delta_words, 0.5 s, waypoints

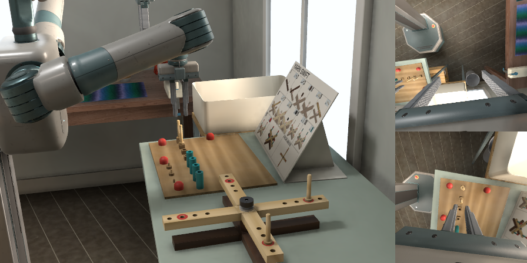R -79 534 1646, 0 100 -1, 98 0 19, 23. L -220 329 2031, 0 100 0, -19 0 98, 128. Base. Camera 673, -1 34 94, 100 4 0

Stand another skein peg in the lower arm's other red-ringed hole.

R left 1 down 63 away 4 tipaway 1 L up 1 near 1 tipaway 0 B500500500
